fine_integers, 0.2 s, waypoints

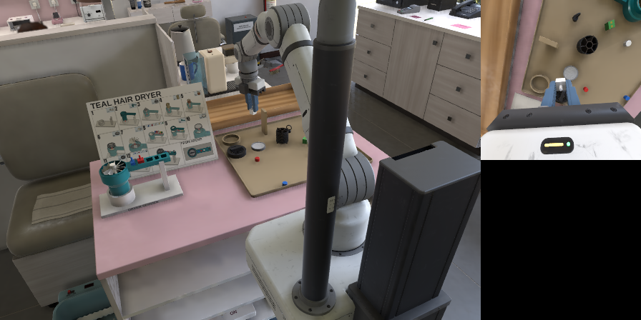R 700 -63 164, 2 -8 -100, -91 -41 1, 19. Base. Camera -456 427 771, 78 -28 -56, -38 -92 -6
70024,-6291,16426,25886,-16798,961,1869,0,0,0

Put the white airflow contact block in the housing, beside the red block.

68356,-769,16899,25493,-17511,908,0,5,0,-1
